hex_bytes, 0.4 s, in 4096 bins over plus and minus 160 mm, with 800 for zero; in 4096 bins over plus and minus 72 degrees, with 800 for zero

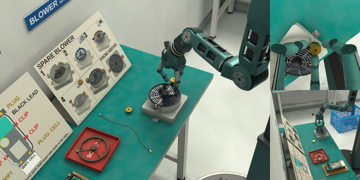R 92 986 1044, 1 100 0, 95 -1 -30, 37, tips 0 -27 152, 23 13 153, -23 13 152. Camera 1076, -5 70 71, 100 7 0

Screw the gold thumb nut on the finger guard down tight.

7FE8027F68077FC3A4C07800800800800800800800800800
